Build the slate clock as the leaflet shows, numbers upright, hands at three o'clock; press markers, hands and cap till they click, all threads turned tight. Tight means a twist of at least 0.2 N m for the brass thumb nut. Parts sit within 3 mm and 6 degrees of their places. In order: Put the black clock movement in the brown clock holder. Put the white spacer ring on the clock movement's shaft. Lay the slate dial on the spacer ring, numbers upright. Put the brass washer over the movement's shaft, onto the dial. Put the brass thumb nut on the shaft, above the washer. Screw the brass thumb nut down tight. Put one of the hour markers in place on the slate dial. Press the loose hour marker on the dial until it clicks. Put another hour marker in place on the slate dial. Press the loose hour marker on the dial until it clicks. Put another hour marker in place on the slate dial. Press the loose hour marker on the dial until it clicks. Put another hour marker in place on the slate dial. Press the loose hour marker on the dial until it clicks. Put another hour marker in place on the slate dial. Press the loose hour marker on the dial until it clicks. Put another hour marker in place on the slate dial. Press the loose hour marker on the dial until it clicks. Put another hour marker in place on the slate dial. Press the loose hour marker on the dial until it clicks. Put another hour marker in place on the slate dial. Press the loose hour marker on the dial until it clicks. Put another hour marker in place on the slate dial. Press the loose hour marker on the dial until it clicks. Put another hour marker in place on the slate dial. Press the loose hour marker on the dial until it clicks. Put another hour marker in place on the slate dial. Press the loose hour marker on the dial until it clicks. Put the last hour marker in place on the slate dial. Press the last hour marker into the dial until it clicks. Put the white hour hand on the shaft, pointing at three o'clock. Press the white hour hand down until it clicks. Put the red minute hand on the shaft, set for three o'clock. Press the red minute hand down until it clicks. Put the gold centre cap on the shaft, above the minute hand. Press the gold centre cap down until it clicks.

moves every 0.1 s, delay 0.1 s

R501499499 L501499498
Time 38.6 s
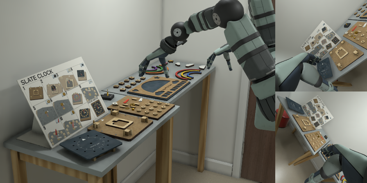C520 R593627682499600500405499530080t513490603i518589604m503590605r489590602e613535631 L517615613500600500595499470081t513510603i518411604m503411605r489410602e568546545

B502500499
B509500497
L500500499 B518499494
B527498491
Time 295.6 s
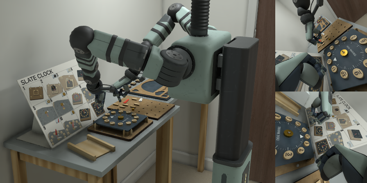C520 R480666683500600500401500489000t518537568i514541605m506537562r492533556e549570715 L462664648500600500486500401000t518463567i514459604m505464562r492466555e457571569

R526499542500511500500e540507513 L509507516
R526499542500510499500e540506510 L505505507
R525499542501510499500 L502501501
R524500541501511500500
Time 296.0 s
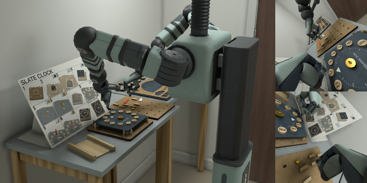C520 R492667703500600499400500505000t518537567i514541605m506537562r492533556e568572721 L466666657499600500485500401000t518463567i514459604m505464562r492466555e458573577

R524500540500511500500
R521504534500511500500
R515508525501510500500
R509511515501509500500
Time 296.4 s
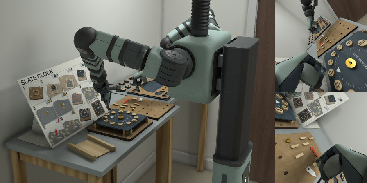C520 R502668720500600499402500522000t518537567i514541605m506537562r492533556e582576722 L467666657499600500485500401000t518463567i514459604m505464562r492466555e458573577

R504513506500507500500
R502509501500504499500
hold
hold
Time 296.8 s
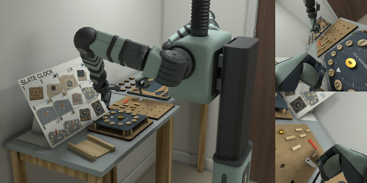C520 R504673725500600499405500532000t518537567i514541605m506537562r492533556e582578723 L466667657499600500485500401000t518463567i514459604m505464562r492466555e458573577

hold
hold
R500499498
R499498497 L500500498
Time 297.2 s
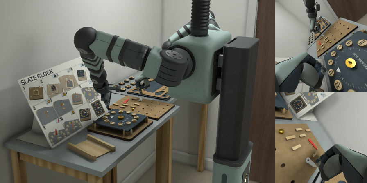C520 R504673725500600500405500532000t518537567i514541605m506537562r492533556e582578723 L466666657499600500485500401000t518463567i514459604m505464562r492466555e458573577

hold
L500499498
L500499498
hold
R500501498
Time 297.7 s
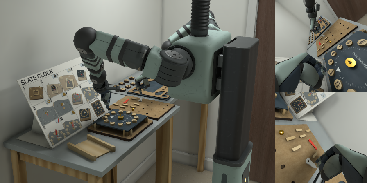C520 R504672724500600500405500532000t518537567i514541605m506537562r492533556e581578723 L466666656499600500485500401000t518463567i514459604m505464562r492466555e458573577

R498509493
R496517489501500501500
R498516491
R499511496
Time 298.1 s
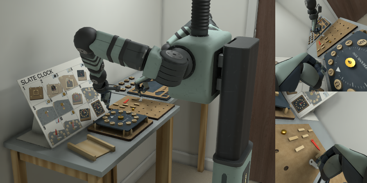C520 R503677722500600500405500532000t518537567i514541605m506537562r492533556e578579723 L466667656499600500485500401000t518463567i514459604m505464562r492466555e458573577

R501507498
R501504498
R501503496
R500503494
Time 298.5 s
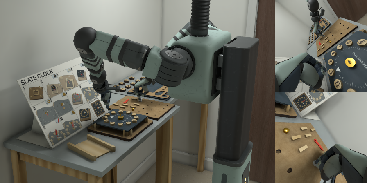C520 R502680721499600500405499532000t518537567i515540604m506537562r492533556e575581723 L466666656499600500485500401000t518463567i514459604m505464562r492466555e458573577

R500503493
R501503493
hold
R502502497i500503501
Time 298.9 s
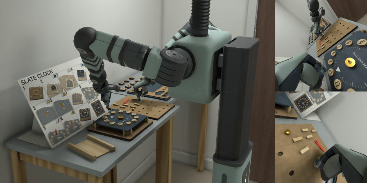C520 R501680719499600500405499532000t518537567i515539604m506537562r492533556e574581723 L466667656499600500485500401000t518463567i514459604m505464562r492466555e458573577

R502499498
R502495498
R502489500e507498500
R502485502i499500500
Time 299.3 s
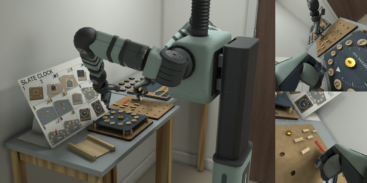C520 R502679719499600500405499532000t518537567i515541605m506537562r492533556e574580723 L466667656499600500485500401000t518463567i514459604m505464562r492466555e458573577

R503485505i500499500
R504487509
R505489513
R506492514
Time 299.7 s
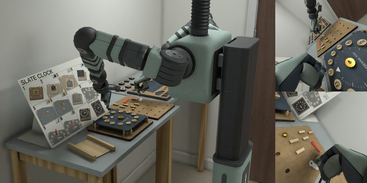C520 R503674722499600500405499532000t518537567i515541605m506537562r492533556e580579723 L466666656499600500485500401000t518463567i514459604m505464562r492466555e458573577

R504495509
hold
hold
R500499498
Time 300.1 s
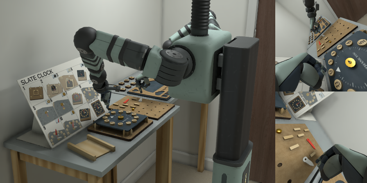C520 R504671726499600500405499532000t518537567i515541605m506537562r492533556e583578723 L466667656499600500485500401000t518463567i514459604m505464562r492466555e458573577

hold
Rt500500507i499507502
Rt498493525i497523504
Rt496472535i498538501
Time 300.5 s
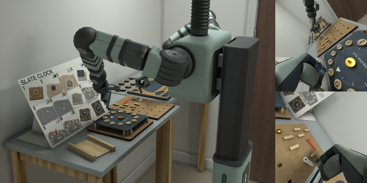C520 R504671726499600500405499532000t518537569i515542605m506537562r492533556e583578723 L466667656499600500485500401000t518463567i514459604m505464562r492466555e458573577

Rt496457528i499540497
Rt497461513
Rt499475501
hold
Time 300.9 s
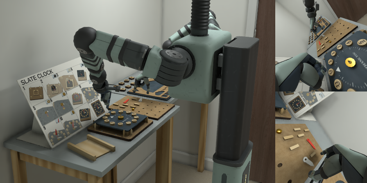C520 R504671726499600500405499532047t513500605i512583606m506537562r492533556e583578723 L466667656499600500485500401000t518463567i514459604m505464562r492466555e458573577

hold
hold
hold
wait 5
R498500491500497500500t499504501i500499500 L500499499500499499500
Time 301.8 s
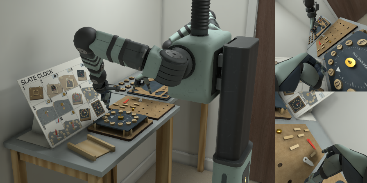C520 R504671726499600500405499532059t513490603i513588604m506537562r492533556e583578723 L466667656499600500485500401000t518463567i514459604m505464562r492466555e458573577

R495502485500494500500t499507501i500496501
R495503487500489500500t500510497i500493499
R497503492500485500500t500511492i500492494
R499505496500483500500t500511488i500491490
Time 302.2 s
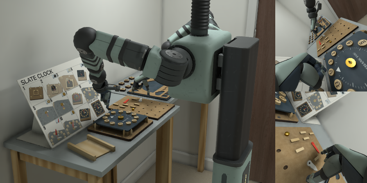C520 R502673721500600500402500519046t513499603i513580606m506537562r492533556e581578723 L466666656500600500486500401000t518463567i514459604m505464562r492466555e458573577

R500506497500483500500t500510489i500492487
R501507497500485500500t501510493i501492491
R501507498500488500500t501510496i501491495
R500504499500493500500t501509499i501490499
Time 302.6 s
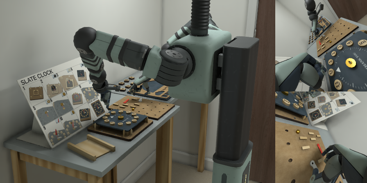C520 R502676721500600500400500496027t513512591i513568592m506537562r492533556e578579723 L466666656500600500486500401000t518463567i514459604m505464562r492466555e458573577

Rt501509500i501490500 L501499498
Rt500499500i500499500
Rt500500499i500499499m500500497r500500498
Rt499495500i500497500m499500500r500501500
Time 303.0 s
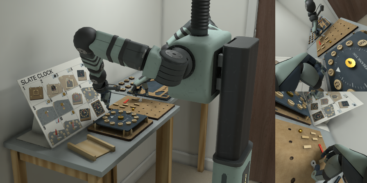C520 R502677721500600500400500492016t514519591i514560592m506537562r492533556e577579723 L466666656500600500486500401000t518463567i514459604m505464562r492466555e458573577

Rt500501500
Rt500504500m500500502r500500501
hold
Rt501504500
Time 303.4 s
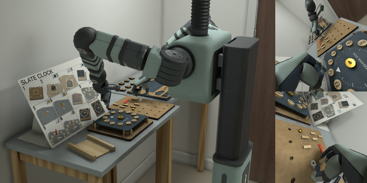C520 R502677721500600500400500492014t514520590i514556592m505537562r492534556e577579723 L466666656500600500486500401000t518463567i514459604m505464562r492466555e458573577

R501500498t500500499i500497499m500500499r500500499 L500501499
R501507499t500501500i500499500m499500500r500500499 L501509499e498511502
R502514500500501500500t500499500i500499500m499500500 L501517498499501500500
R502515500t500503500i500497499m500500499r500500499 L500516498
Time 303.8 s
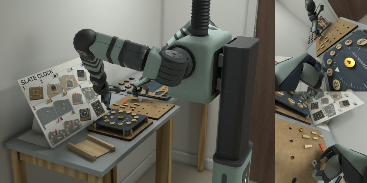C520 R502679721500600500400500492011t514522590i515555591m505537562r492534555e576580723 L466669656500600500486500401000t518463567i514459604m505464562r492466555e457575577

R501511499500500500500t500501500i500501500m501500500r500500501 L500512499
R501507498 L501510499
R501503498m500500501 L502511497i499496502
R500501499 L501511496i499496502
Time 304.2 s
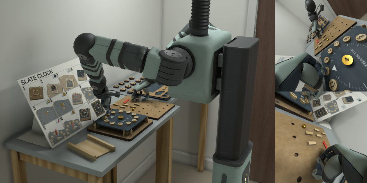C520 R503684721500600500400500492010t514523590i515555591m506537562r492534556e574583723 L466673657500600500485500401000t518463567i515462603m505464562r492466555e457579579

L501510495499500500500i499496502
L501510495
Rt500501500i500499500
Rt500505500i500496500
Li499494502
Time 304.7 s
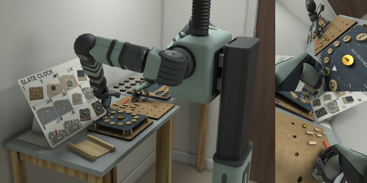C520 R502684721500600500400500492009t514524590i515555591m505537562r492534556e573583723 L466674657500600501485501401000t518463567i515464603m505464562r492466555e457579579

Ri500496500 Li499493502
R500500499t500498500i500499500
Rt501501499i501497499m500500499r500500499 Li498491503
R500500499t501502498i501497498m500500497r500500497 L501508496i498490503
R500496499t501503499i501496499 L501502496
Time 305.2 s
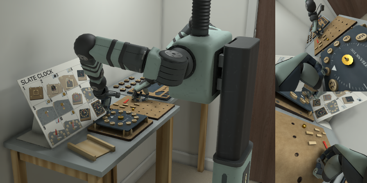C520 R502684721500600500400500492006t514526590i515552591m505536562r492534556e573583723 L466674657500600501485501401000t518463568i515464603m505464562r492466555e457579579

R500492499t500503499m500500497 L501495496i499491503
R500489499t500504499m500500497r500500498 L501486497500499500500i499492502
R501488499t500505498i500496498r500500498 L502478497i500497501
R501484498t500506498i500495498m500500497r500500498e507494499 L502473490500498500500i500502499
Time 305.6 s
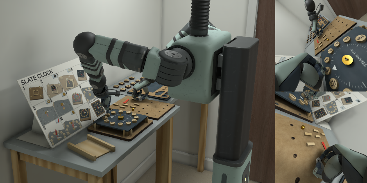C520 R502682721500600500400500492005t515526590i515551592m505537558r492534553e575582723 L466671656500600500486500401000t518463567i514456606m505464562r492466555e457577578

R501480497500501500500t501507497i501494497r500500498e509494499 L501473481500498500500i500503499
R499474494500503500500m500500498r500500498 L499480468500498500500
R496471488500505500500i501493497m500501498r500500498 L498490456500498500500i500502500e496490460
R492480472500506499500t500507497r500501498 L499497450500498500500i500501500e497497455
